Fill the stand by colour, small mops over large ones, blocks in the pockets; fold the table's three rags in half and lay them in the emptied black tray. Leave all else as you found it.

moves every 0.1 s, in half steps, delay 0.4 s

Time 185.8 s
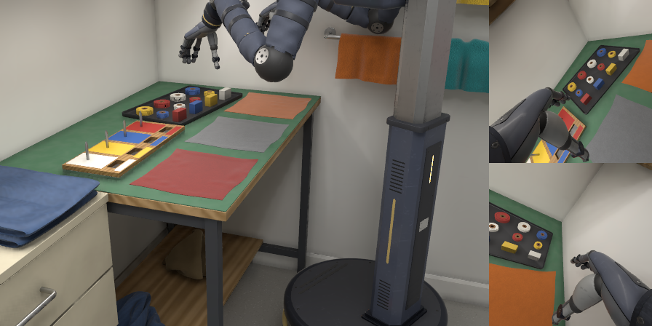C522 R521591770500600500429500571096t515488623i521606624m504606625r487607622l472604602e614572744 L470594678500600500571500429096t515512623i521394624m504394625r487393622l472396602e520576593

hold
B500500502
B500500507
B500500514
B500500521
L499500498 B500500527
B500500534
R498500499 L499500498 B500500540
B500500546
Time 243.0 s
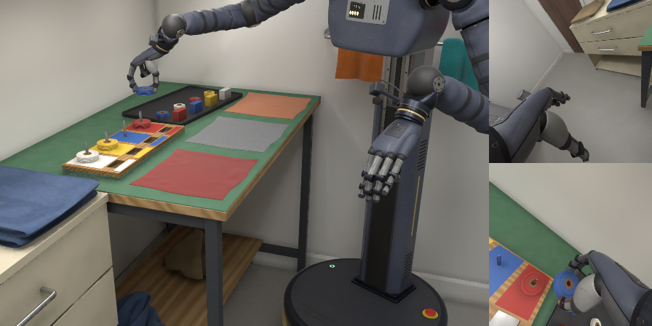C522 R421617682500600500403500526050t516513624i524577626m506578625r490543555l478542551e500564732 L573621516500600500570500572096t515512623i521394624m504394625r487393622l472396602e657603567

R483504424498474501500
R489520445498484501500
R492538463
R495538481
R498528494
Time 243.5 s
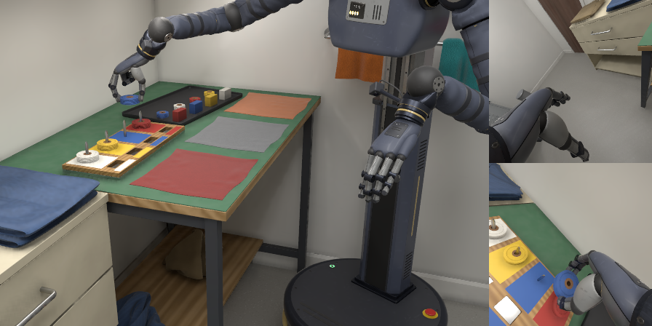C522 R415617659501600501400501504050t516513624i524577626m506578625r490543555l478542551e491568720 L573621516500600500570500572096t515512623i521394624m504394625r487393622l472396602e657603567

R502514499
hold
hold
hold
R498506501
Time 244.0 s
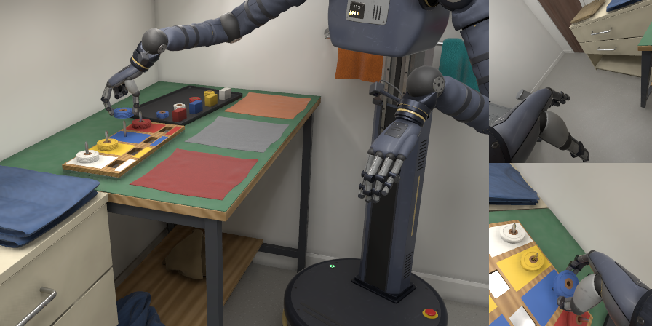C522 R412624650501600500400501497050t516513624i524577626m506578625r490543555l478542551e489574712 L573621516500600500570500572096t515512623i521394624m504394625r487393622l472396602e657603567

R497510503
R499512502
R500512500
R500514500
R500514500
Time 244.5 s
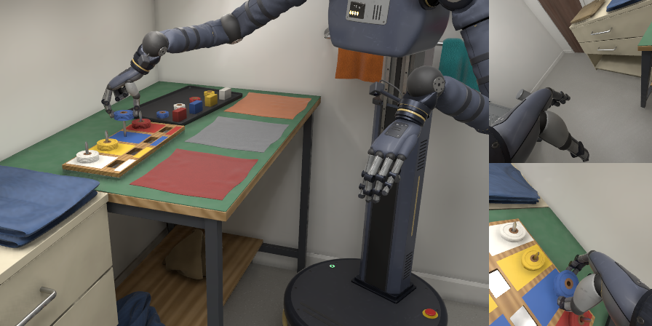C522 R413626650501600500400501497050t516513624i524577626m506578625r490543555l478542551e490575712 L573621516500600500570500572096t515512623i521394624m504394625r487393622l472396602e657603567

R502514499
R502516499
R500524500
R500530500t500523496
R500530500
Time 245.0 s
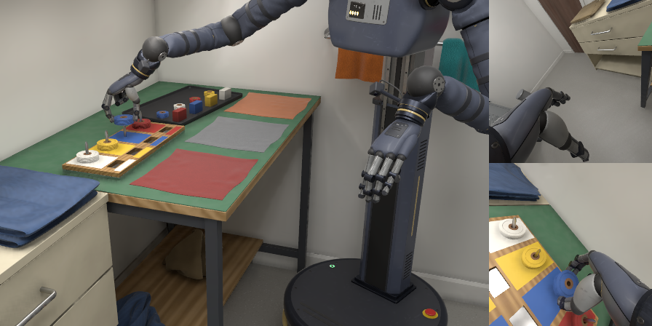C522 R412629650501600500400501497050t516513624i524577626m506578625r490543555l478542551e490576712 L573621516500600500570500572096t515512623i521394624m504394625r487393622l472396602e657603567

R500530500
R500524500
R500516500
R500508500
hold
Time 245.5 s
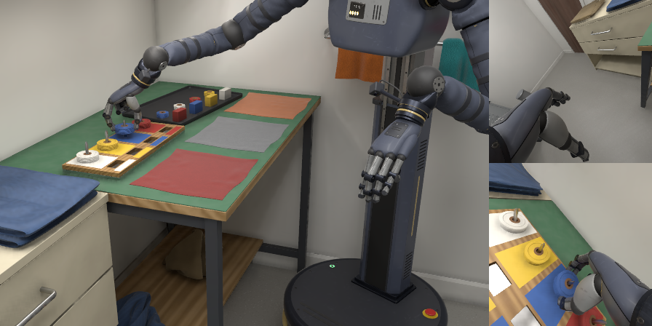C522 R412637650501600500400501497050t516513624i524577626m506578625r490543555l478542551e492579710 L573621516500600500570500572096t515512623i521394624m504394625r487393622l472396602e657603567

R500500500
hold
Rt501518498i499492499m500491498
Rt500506500i500497500m500497500
Rt500499500i500501500m500501500
Rt500498500i500502500m500502500
Rt500497500i500503500m500503500
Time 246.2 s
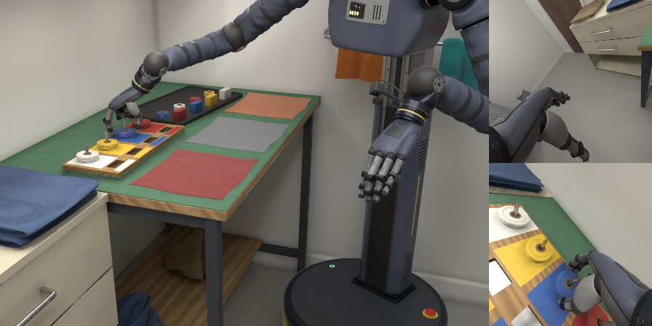C522 R412640650501600500400501497050t515512624i524577626m506578625r490543555l478542551e492581709 L573621516500600500570500572096t515512623i521394624m504394625r487393622l472396602e657603567

Rt500496500i500504500m500504500
Rt500493500i500510500m500509500r500498504l500500503
Rt500496500l500499503
Rr500498507l501498506
Rr500500504l500499503
Ri499500500r500500502l500500503
Rr500500502l500500502
hold
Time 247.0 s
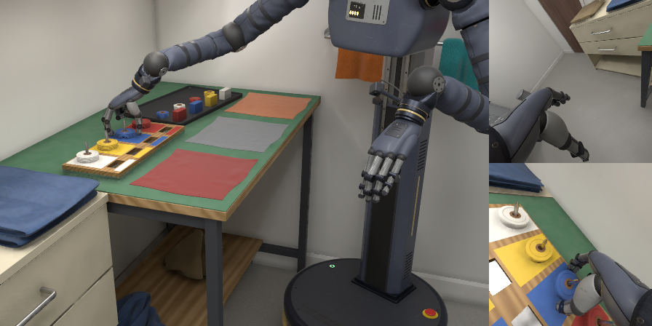C522 R412640650501600500400501497068t515504625i524588626m506588626r490542559l478541553e492581709 L573621516500600500570500572096t515512623i521394624m504394625r487393622l472396602e657603567

Rr500500502
Rr500500502l501500501
R500498500
R500484500r500499501l500499501
R500466500
R500446500
R501432504
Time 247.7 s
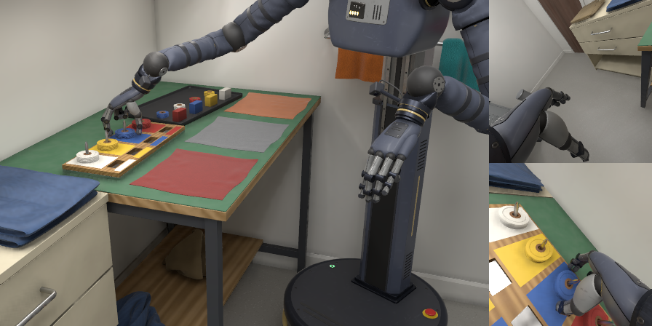C522 R412640650501600500400501497070t515504625i523589626m506589626r490541565l479540559e492581709 L573621516500600500570500572096t515512623i521394624m504394625r487393622l472396602e657603567

R505424511e488458530
R510428526t500502500i500498500m500498500
R514454558500502500500t500505500i500499500m500497500
R521486583t500503500i500499500
R526502592500502500500t500503500i500499500m500498500e540458574
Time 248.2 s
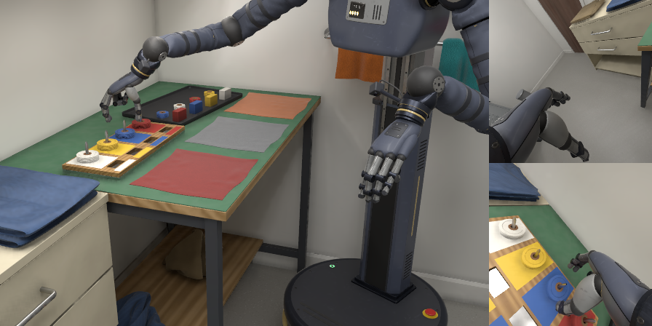C522 R412627650500600500400500497070t515504625i523589626m506589626r490540566l478539560e491577712 L573621516500600500570500572096t515512623i521394624m504394625r487393622l472396602e657603567

R529506594500504500500t500509500i500495500m500495499r500501498l501501498e553486562
R527508594t500501500i500501500m500499500r500500501l501500500e563504555
R527510596499504498500t500507500i500497500m500496500r500500499l500500499e568508549
R528508598500504500500t499497500m500501500r500500501l500500501e570510543
R526508599502504499500t500499500m500499500
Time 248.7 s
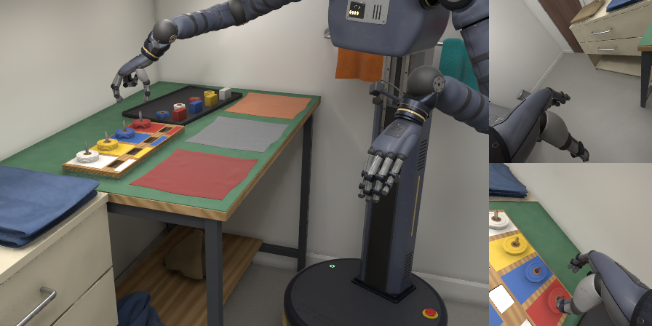C522 R418619669500600500400500499063t515509625i523587626m506586626r490540566l478539560e495563728 L573621517500600500570500572096t515512623i521394624m504394625r487393622l472396602e657603567

R525508597502504499500i500498500
R526510592500504500500t500501500i500498500m500498500
R523516581500504500500t500505500m500498500
R518526565502504499500t500501500m500499500
R512544544t500499500e523506506
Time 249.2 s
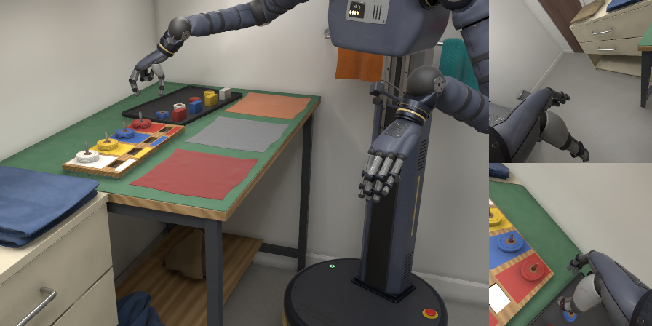C522 R425621695500600500400500502057t515511625i523584626m506583625r490540566l479539559e514565741 L573621516500600500570500572096t515512623i521394624m504394625r487393622l472396602e657603567

R505556526e510510499
R501558510e504516493
R500554500e499520488
R501548498e499520488
R500538500e499516490
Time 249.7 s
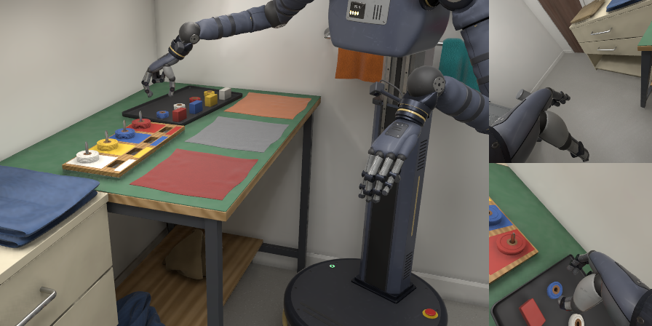C522 R431629713500600500400500505053t515513625i523582626m506581625r490540566l479539560e527567746 L573621517500600500570500572096t515512623i521394624m504394625r487393622l472396602e657603567

R500530500e500514492
R500526500e500512494
R502516499e501506496
hold
hold
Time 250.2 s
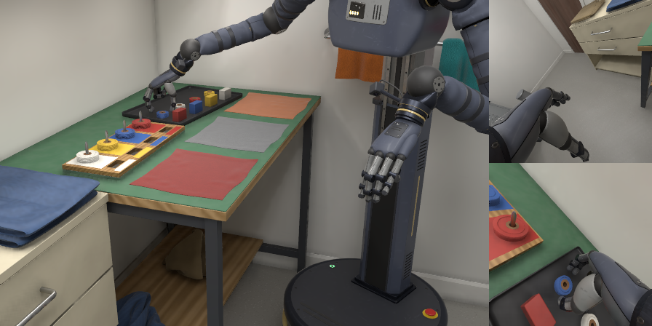C522 R430642714500600500400500505054t515512625i523582626m506581625r490540566l479539560e527572743 L573621516500600500570500572096t515512623i521394624m504394625r487393622l472396602e657603567

hold
Rt500505500i500495500m500495500
hold
Ri500495500m500495500
Rt500504500i500494500m500495500
Rt500504500i500494500m500495500
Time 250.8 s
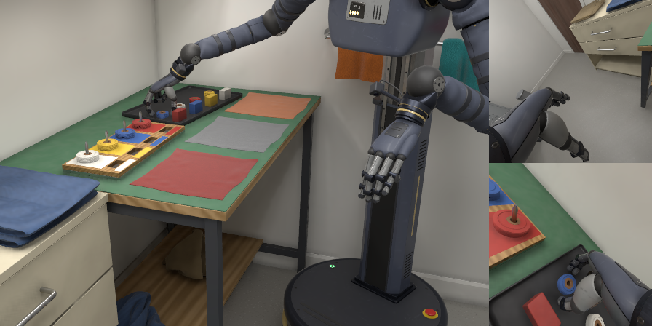C522 R431645713500600500400500505054t515512625i523582626m506581625r490540566l479539560e526573742 L573621516500600500570500572096t515512623i521394624m504394625r487393622l472396602e657603567

Rt500504500i500494500m500495500
Rt500505500i500494500m500495500
Rt500502500i500493500m500495500
Rt500504499i500497499m500498499
Rt501513497i500495498m500496498r500500498l500500498
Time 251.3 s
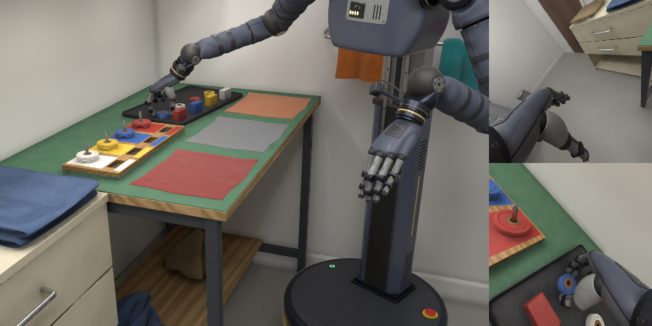C522 R431645713500600500400500505039t515519625i523573626m506573625r490540566l479539560e526573742 L573621516500600500570500572096t515512623i521394624m504394625r487393622l472396602e657603567

Rt502522495i499492497m500493497r500500497
Rt502523494i499489497m500491497l501500497
Ri498488497m500490496r500500497
Rr500500497l501501498
Rr500500497l500500498
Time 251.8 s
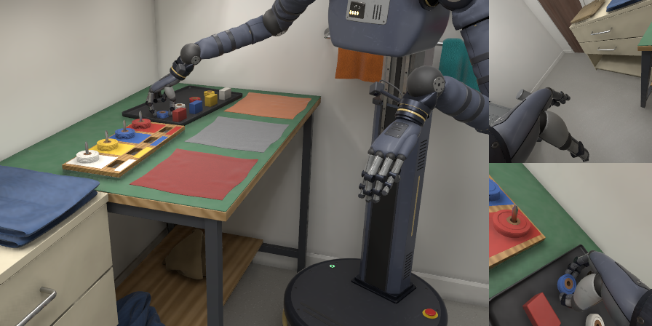C522 R431645713500600500400500505034t515520624i524569626m506570625r490540565l479539559e526573742 L573621516500600500570500572096t515512623i521394624m504394625r487393622l472396602e657603567

Rm499490497r500500497l500500498
hold
R500492500r500501497l500501498
R500478500
R500458500
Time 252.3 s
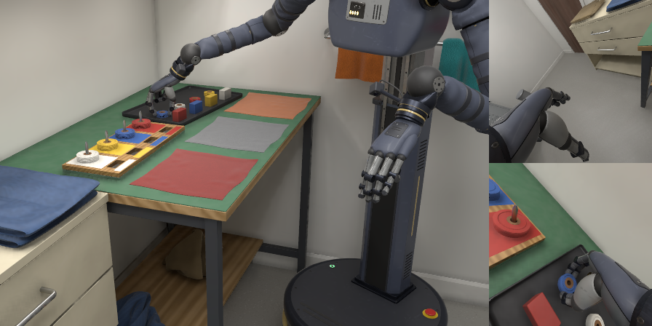C522 R431645713500600500400500505032t515522624i524569625m507569625r490540561l479540555e526573742 L573621516500600500570500572096t515512623i521394624m504394625r487393622l472396602e657603567

R501440502r499501499l500501498
R499426496
R497416488
R491420469r500501499e489498499
R484438442500498500500e471510485
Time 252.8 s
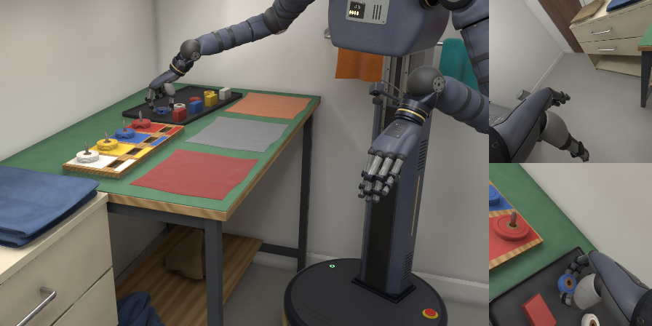C522 R431638714500600500400500505032t515522624i523569625m506569625r491541557l479541552e527570744 L573621516500600500570500572096t515512623i521394624m504394625r487393622l472396602e657603567

R478460421500496500500e453504480
R475482411500496500500e440492478
R474494408500496500500e432488473
R474498408500496500500
R476500407500496500500
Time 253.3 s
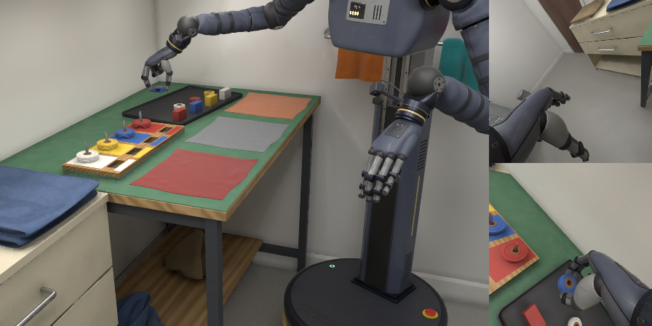C522 R429620707500600500400500505032t515522624i523569625m506569625r490542556l478541551e524569744 L573621517500600500570500572096t515512623i521394624m504394625r487393622l472396602e657603567

R475500405498496501500
R474498408498496501500
R474498408
R475500410500496500500
R477502411
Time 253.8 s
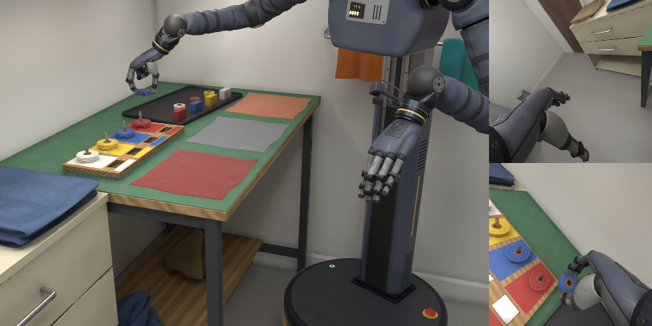C522 R421618679500600500400500500032t515522624i523569625m506569625r490543556l478541551e502565734 L573621516500600500570500572096t515512623i521394624m504394625r487393622l472396602e657603567

R481512424498496501500
R488530449
R495538474
R498532492
R500518500
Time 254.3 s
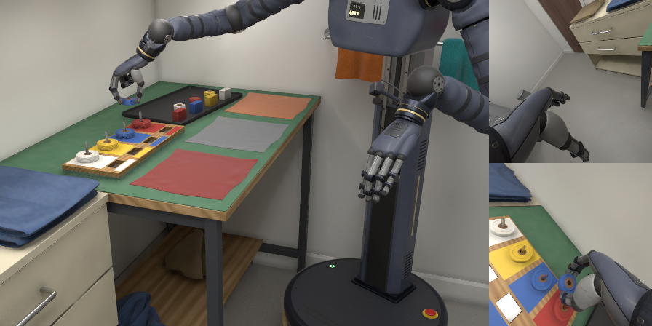C522 R414618657500600501400500498032t515522624i523569625m506569625r490543556l478541551e491570720 L573621516500600500570500572096t515512623i521394624m504394625r487393622l472396602e657603567

R501508502
hold
hold
hold
R502504499
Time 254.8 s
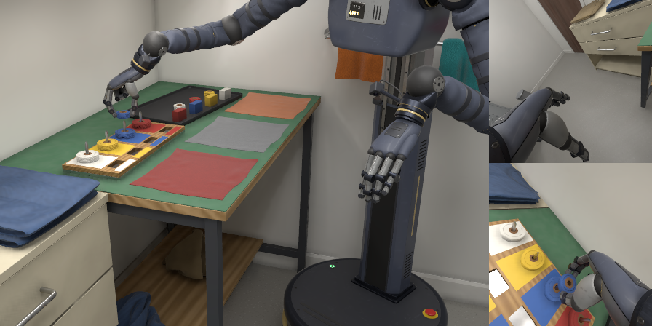C522 R412626650500600500400500497032t515522624i523569625m506569625r490543556l478541551e491576712 L573621516500600500570500572096t515512623i521394624m504394625r487393622l472396602e657603567

R502510499
R502512499
R502512499
R500512500
R500512500
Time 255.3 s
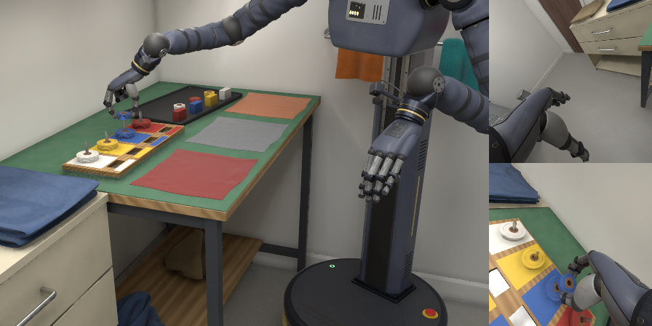C522 R413627650500600500400500497032t515522624i523569625m506569625r490543556l478541551e491576712 L573621516500600500570500572096t515512623i521394624m504394625r487393622l472396602e657603567

R500514500
R500516500
R500520500
R500522500
R500520500
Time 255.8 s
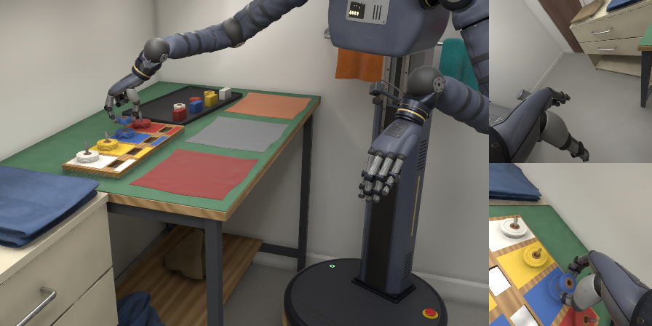C522 R413631650500600500400500497032t515522624i523569625m506569625r490543556l478541551e492578711 L573621516500600500570500572096t515512623i521394624m504394625r487393622l472396602e657603567

R500516500
hold
hold
hold
Rt500511498i499494499m500495499
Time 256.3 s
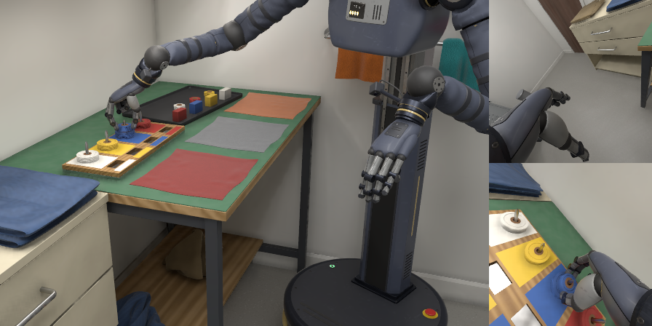C522 R413636650500600500400500497032t515522624i523569625m506569625r490543556l478541551e493580710 L573621516500600500570500572096t515512623i521394624m504394625r487393622l472396602e657603567

Rt499500500i500499500m500499500
Rt500499500i500501500m500501500
Rt500498500i500503500m500503500
Rt500497500i500504500m500504500
Rt500493500i500509500m500508500r500499502l500499501
Rt500493500i500509500m500509500r500497503l500498505
Rr500498506
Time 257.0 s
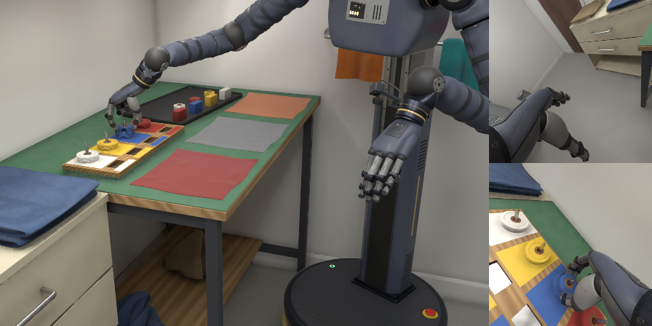C522 R413636650500600500400500497035t515520624i524570626m506570625r490543556l478541551e493580710 L573621516500600500570500572096t515512623i521394624m504394625r487393622l472396602e657603567

Rr500499504
Rr500500503l501500502
Rr500500502l501500502
Rr500500502
Rr500500502l500500502
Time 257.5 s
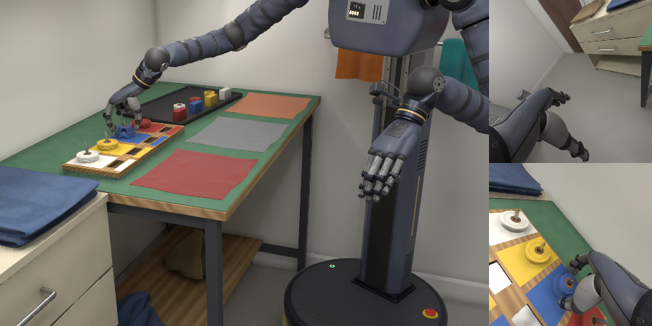C522 R413636650500600500400500497053t515513624i524580626m506581625r490540560l478539555e493580710 L573621516500600500570500572096t515512623i521394624m504394625r487393622l472396602e657603567

Rr500500502
Rr500500502l500500502
R500492500
R500478500
R500456500
R500438500
R504432513
R513438538500502500500
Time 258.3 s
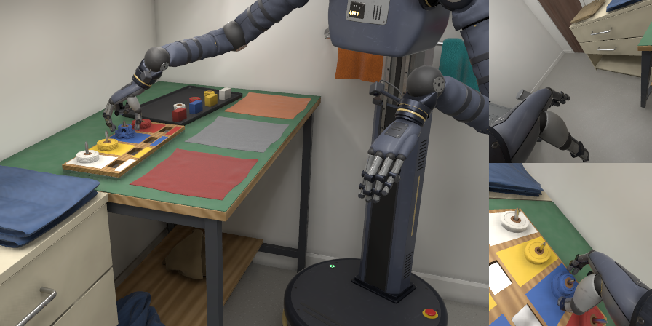C522 R413636650500600500400500497054t515512624i524581626m506582625r490540566l478539559e493580710 L573621516500600500570500572096t515512623i521394624m504394625r487393622l472396602e657603567

R522460562500504500500
R529486581499504498500e523444575
R532500591499506498500
R532504591
R532506591502504499500
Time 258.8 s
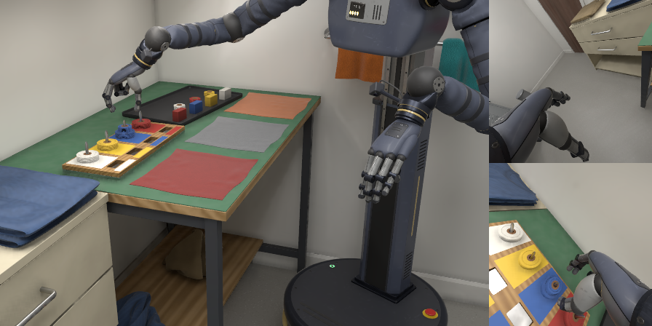C522 R415619655499600500400499498054t515512624i524581626m506582625r490540566l478539560e493570721 L573621516500600500570500572096t515512623i521394624m504394625r487393622l472396602e657603567

R532508593502506499500
R531506595502506499500
R532506597502506499500
R531506595502506499500
R533506595500506500500
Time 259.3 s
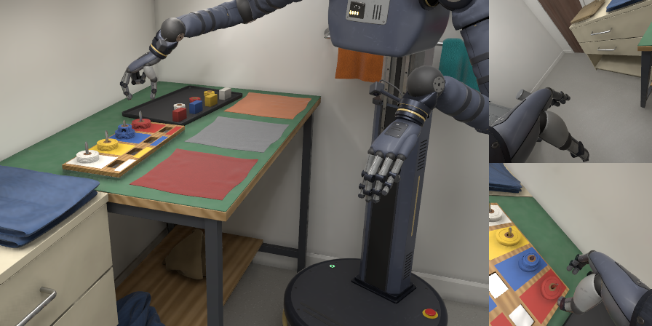C522 R422619677499600499400499502054t515512624i524581626m506582625r490540566l478539560e503562736 L573621516500600500570500572096t515512623i521394624m504394625r487393622l472396602e657603567

R532506593500506500500e574516519
R530506593502506499500e571526507
R530506593501506498500e570536497
R530508593499506498500e563530495
R530512583500506500500e554530491
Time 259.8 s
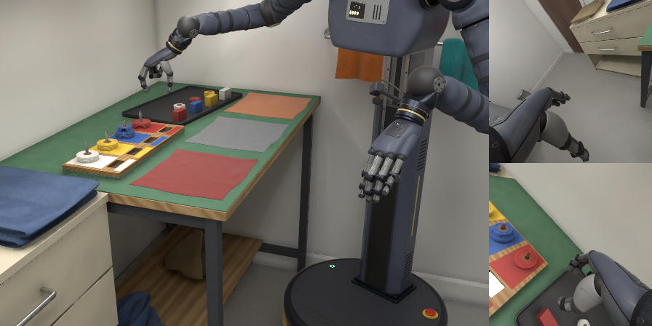C522 R431621703499600500400499507054t515512624i524581626m506582625r490540566l478539560e524567745 L573621516500600500570500572096t515512623i521394624m504394625r487393622l472396602e657603567

R526520570e543524490
R517534551500504500500e527514492
R509550531
R504558515
R502558506
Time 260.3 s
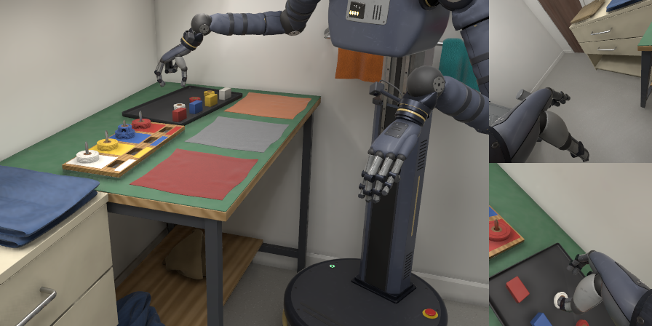C522 R440623728500600500401500513054t515512624i524581626m506582625r490540566l478539560e542574745 L573621517500600500570500572096t515512623i521394624m504394625r487393622l472396602e657603567

R502550499
R502542499
R500534500
R500528500
R499520498
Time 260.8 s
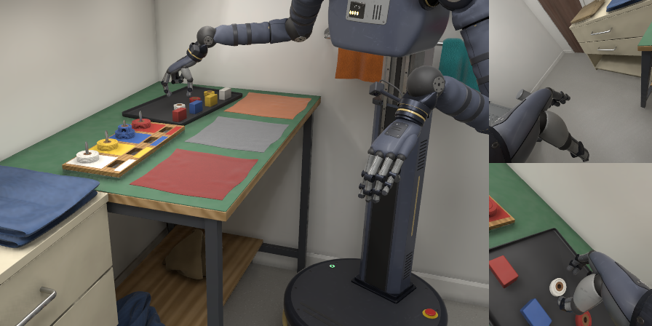C522 R443637736500600499401500514054t515512624i524581626m506582625r490540566l478539560e546580741 L573621516500600500570500572096t515512623i521394624m504394625r487393622l472396602e657603567

hold
hold
hold
Rt500505500i500495500m500495500
hold
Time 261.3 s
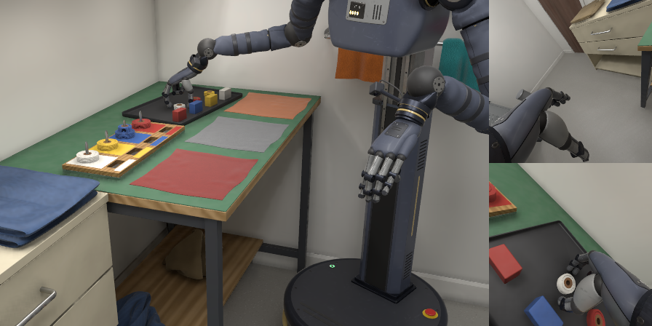C522 R443645735500600499401500514054t515512624i524581626m506582625r490540566l478539560e545582739 L573621516500600500570500572096t515512623i521394624m504394625r487393622l472396602e657603567

Rt500505500i500495500m500495500
Rt500504500i500494500m500495500
Rt500504500i500494500m500495500
Rt500504500i500494500m500495500
Rt500504500i500494500m500495500
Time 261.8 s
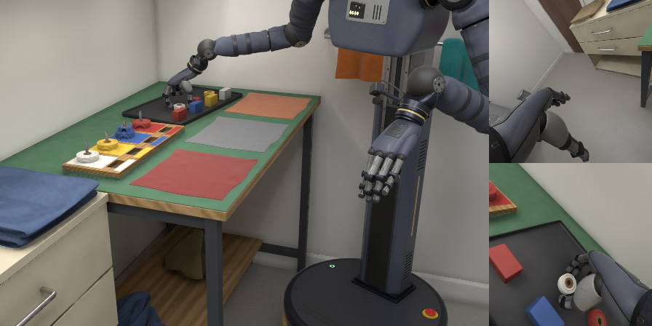C522 R443645735500600500401500514045t515516624i523576626m506577625r490540566l478539560e545582739 L573621516500600500570500572096t515512623i521394624m504394625r487393622l472396602e657603567

Rt500501500i500494500m500495500
Ri500498500m500499500
Rt501510498i499496498m500497498r500500499l501500499
Rt501519496i499493498m500494498r500500497l501500497
Rt502524494i499489497m500491497
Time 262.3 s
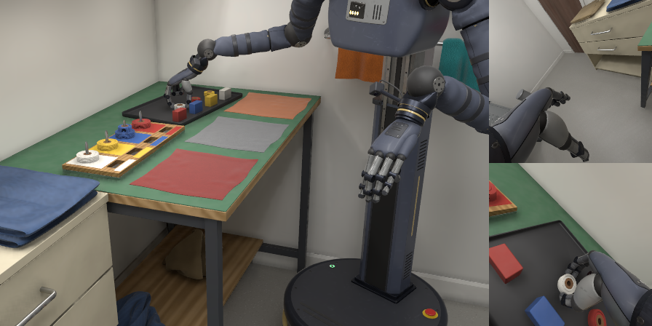C522 R443645735500600500401500514035t515519625i524568626m506570626r490540566l478539560e545582739 L573621516500600500570500572096t515512623i521394624m504394625r487393622l472396602e657603567

Rr500500497l501500497
Ri498487497m500489497r500500497l500500498
Rl500500498
Rr500500497l500500498
hold
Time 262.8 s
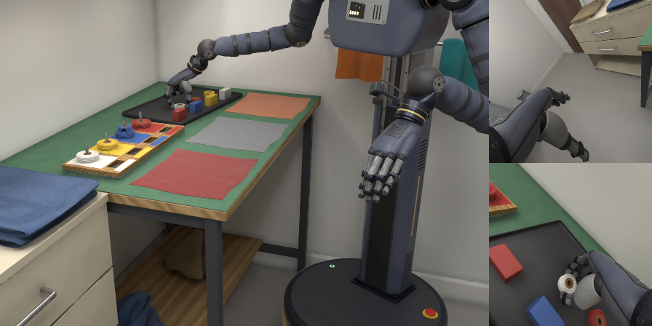C522 R443645735500600500401500514032t515522624i524568626m506570625r490540563l479539557e545582739 L573621516500600500570500572096t515512623i521394624m504394625r487393622l472396602e657603567

R500492500m500490496r500501497l500501498
R500476500
R500454500
R500434500r499501499l500501498
R498420494
R493412483
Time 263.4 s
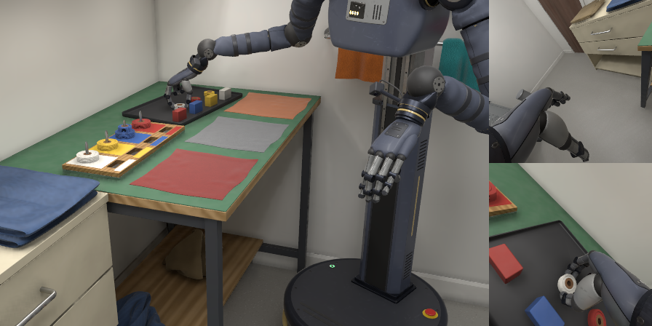C522 R443644735500600500401500514032t515522624i524568626m506569625r490540558l479540553e546581740 L573621516500600500570500572096t515512623i521394624m504394625r487393622l472396602e657603567

R487420460500496500500r500502499
R477442432500492500500
R471468413502488499500e450492500
R469488405500488500500e442496493
R467498403499488498500
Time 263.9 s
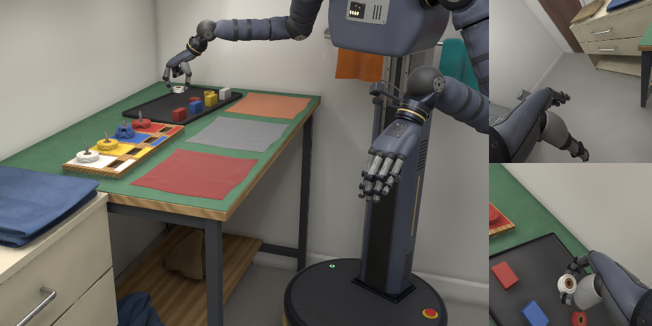C522 R442626734500600500401500514032t515522624i524568626m506569625r490541557l478541551e546576744 L573621516500600500570500572096t515512623i521394624m504394625r487393622l472396602e657603567

R467500403500488500500
R468498403500488500500
R470498402498490501500
R468498403498490501500
R468500403500488500500e429488470
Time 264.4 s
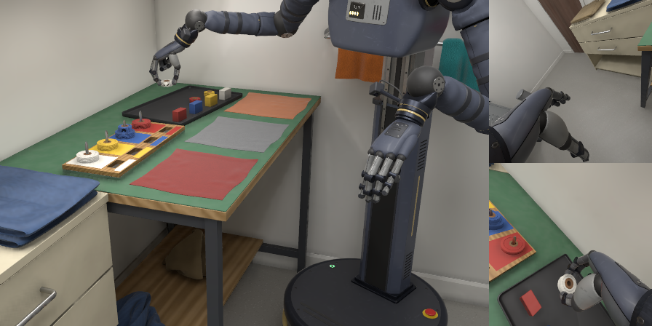C522 R434618711500600500400500505032t515522624i524568626m506569625r490543556l478541551e532575743 L573621516500600500570500572096t515512623i521394624m504394625r487393622l472396602e657603567

R467500403500488500500e426484467
R468498403498490501500
R468498403498490501500
R468498403498488501500
R468500403498488501500
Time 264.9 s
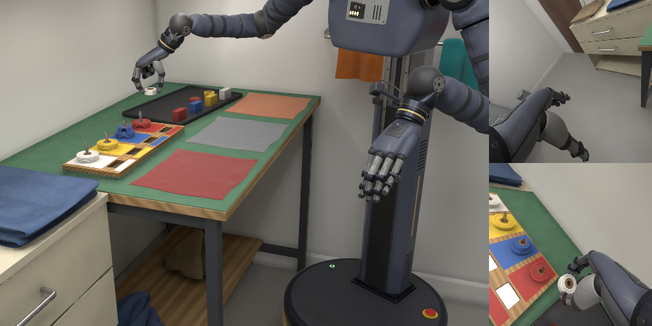C522 R425618682500600501400500493032t515522624i524568626m506569625r490543556l478541551e510573734 L573621516500600500570500572096t515512623i521394624m504394625r487393622l472396602e657603567

R468500403498488501500
R468500401500488500500
R470500400500490500500
R470498400499490502500
R470498400499488502500
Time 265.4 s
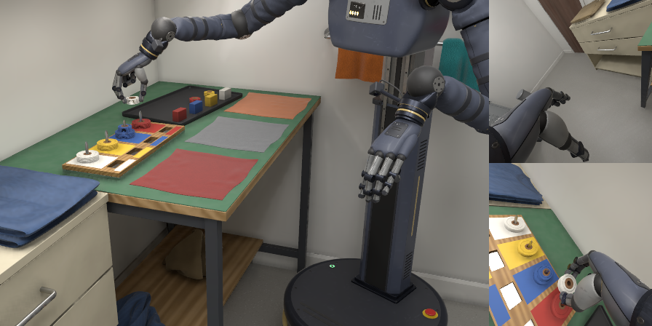C522 R416618656500600500401500483032t515522624i524568626m506569625r490543556l478541551e493575717 L573621516500600500570500572096t515512623i521394624m504394625r487393622l472396602e657603567

R468500401498488501500
R468500403498488501500
R470500402499488502500
R471502404501488502500
R475514420500490500500
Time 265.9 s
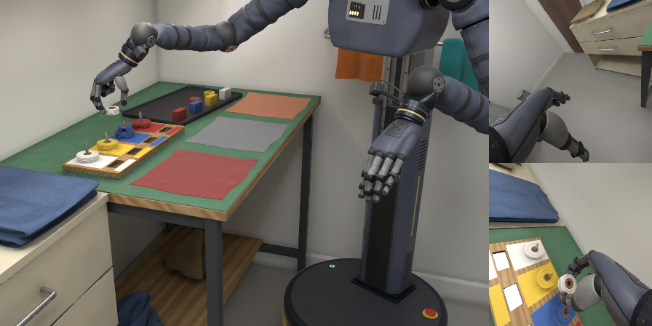C522 R407618632500600501404500474032t515522624i524568626m506569625r490543556l478541551e486579697 L573621516500600500570500572096t515512623i521394624m504394625r487393622l472396602e657603567

R483532447498494501500
R492540471
R497536490
R500522500t503522494l500501500
hold
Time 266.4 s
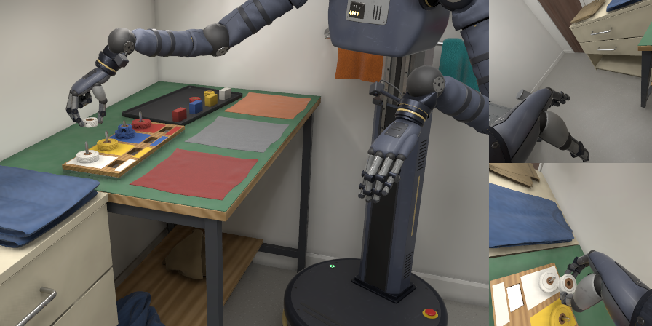C522 R399619607501600501407501463032t515522624i524568626m506569625r490543556l478541551e480576671 L573621516500600500570500572096t515512623i521394624m504394625r487393622l472396602e657603567

hold
R500500500
hold
hold
hold
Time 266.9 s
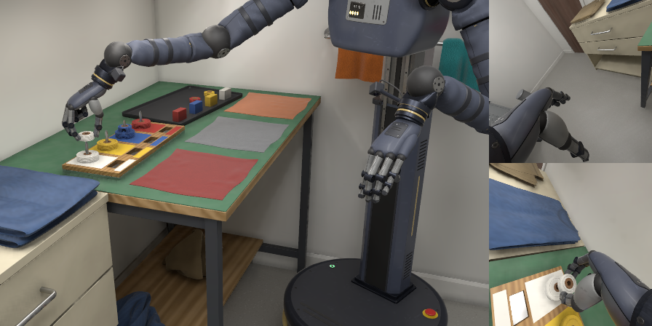C522 R398626603500600500407500463032t516522624i524568626m506569625r490543556l478542551e481577666 L573621516500600500570500572096t515512623i521394624m504394625r487393622l472396602e657603567

R498504501
R498510501
R498512501
R498512501
R500512500
R500512500
R501514502
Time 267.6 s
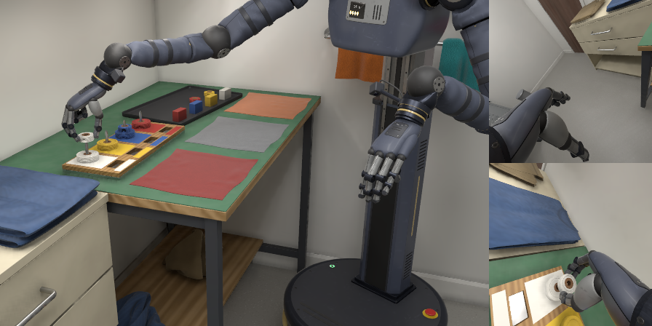C522 R397627603500600500407500463032t516522624i524568626m506569625r490543556l478542551e481577665 L573621516500600500570500572096t515512623i521394624m504394625r487393622l472396602e657603567

R501516502
R500522500
R500524500
R500520500
R500516500
